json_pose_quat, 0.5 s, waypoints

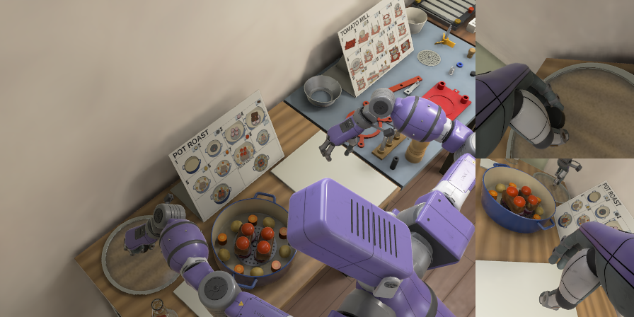R 391 -388 932, 0 0 -100, 67 74 0, 44, tips 15 17 125, 23 76 126, 6 76 125, -10 40 66. L 737 160 785, 0 0 -100, -73 -68 0, 25, tips 15 -23 124, 24 -63 126, 6 -63 126, -10 -41 66. Base. Camera 86 533 2196, 35 -47 -81, -81 -59 -1
{"right": {"position": [0.391, -0.388, 0.932], "rotation": [0.001, 0.357, 0.934, 0.000], "gripper": 0.044, "thumb": [0.015, 0.017, 0.125], "index": [0.023, 0.076, 0.126], "middle": [0.006, 0.076, 0.125], "ring": [-0.010, 0.040, 0.066]}, "left": {"position": [0.737, 0.160, 0.785], "rotation": [0.002, -0.917, 0.399, -0.001], "gripper": 0.025, "thumb": [0.015, -0.023, 0.124], "index": [0.024, -0.063, 0.126], "middle": [0.006, -0.063, 0.126], "ring": [-0.010, -0.041, 0.066]}, "base": [0.000, 0.000, 0.000]}

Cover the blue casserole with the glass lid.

{"right": {"ring": [-0.010, 0.040, 0.065]}, "left": {"position": [0.736, 0.159, 0.798], "gripper": 0.005, "thumb": [0.017, -0.044, 0.119], "index": [0.022, -0.051, 0.122], "middle": [0.006, -0.054, 0.121], "ring": [-0.010, -0.041, 0.062]}}
